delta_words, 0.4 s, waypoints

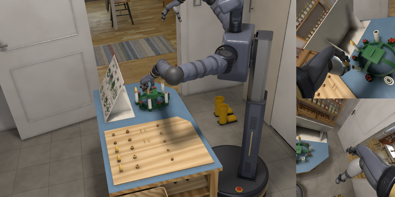R 104 680 2013, 0 100 0, -93 0 36, 96, tips 15 -12 123, 21 106 124, 4 106 125, -13 107 122, -28 104 102. L -77 1004 1665, 0 100 0, 95 0 -32, 10, tips 16 -34 124, 25 -58 126, 7 -60 125, -10 -43 56, -22 -42 50. Base. Camera 1161, -4 54 84, 100 8 0

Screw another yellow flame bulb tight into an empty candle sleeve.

R right 0 L down 16 away 1 tipaway 0 close 10t502487496i498508497m499505497r500500500l500500500 B500500500
